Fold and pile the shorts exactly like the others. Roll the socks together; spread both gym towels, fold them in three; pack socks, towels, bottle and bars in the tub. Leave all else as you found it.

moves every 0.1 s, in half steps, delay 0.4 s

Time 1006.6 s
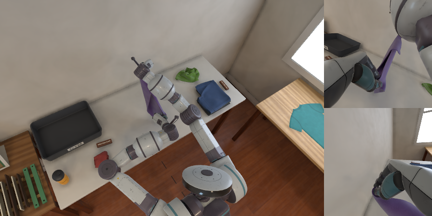C557 R487786526459577549577500564000t522547653i530564655m506558654e577797429 L530826444526567570594499465000t520455654i526438654m507442653e449817337

R512500513497496497500 L449484477497508510500e468484449
R517500514498494496500 L443480478495508512500e466480442
R520500514498494496500 L437478478497508513500e465482436
R521502513497494497500 L430474477497510513500e466480429
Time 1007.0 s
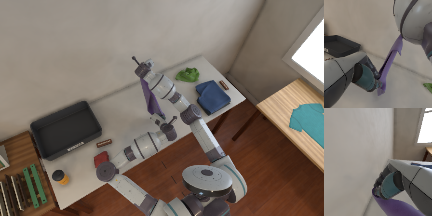C557 R488786527459578547576501565000t522547653i530564655m506558654e577797430 L526825442526569568593502463000t520455654i526438654m507442653e447816334

R522506511495494496500 L426474476495510515500e466482426
R525506508497494495500 L420470479494510516500e469480426
R526508506497492495500 L415468483494510516500e471482426
R529508503495492496500 L411464487496512517500
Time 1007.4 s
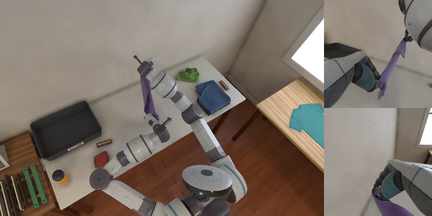C557 R491786530460580545574500567000t522547653i530564655m506558654e579796431 L515821437523572566591508459000t520455654i526438654m507442653e440812322

R531512500494492495500 L410464489496512517500
R529510493495492493500 L407462492496512517500
R529512491495492493500 L406460496496512517500e487480441
R527514484495492493500 L407458502494512519500
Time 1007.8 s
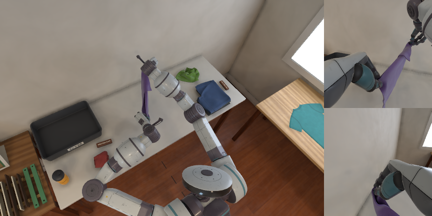C557 R497788531460583540570499572000t522547653i530564655m506558654e584798433 L496814432519577561586517452000t520455654i526438654m507442653e434808307

R530516481494492495500 L407456504494512519500
R527516478494492495500 L411458508496512517500
R524516475494492495500 L413460512496510517500
R520516470495492493500e535514511 L415460517496510517500e498482487
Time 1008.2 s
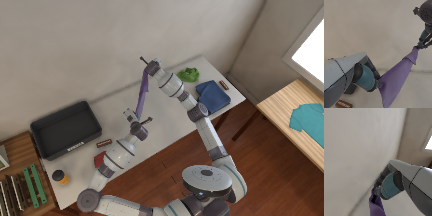C557 R502791529462586534565499576000t522547653i530564655m506558654e591801437 L477807431513582556578526444000t520455654i526438654m507442653e430806295

R520516467495492493500 L419460518496510517500e501478490
R519512466494492495500 L425460520497510516500
R516514466494494495500 L431464522497510516500
R510514467495494493500 L435466524498510514500
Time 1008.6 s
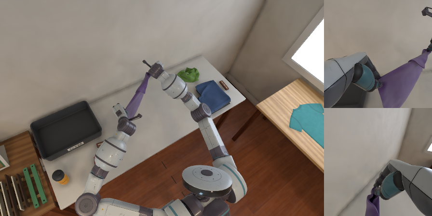C557 R507795523463588529561499579000t522547653i530564655m506558654e598806440 L459798433507585551570533436000t520455654i526438654m507442653e430803289

R509514468495494493500 L441468523498508514500
R509510468495494496500 L446472523497506513500
R508508470495494496500 L455472522498506512500e507482516
R506510471495496496500 L461476522499506510500
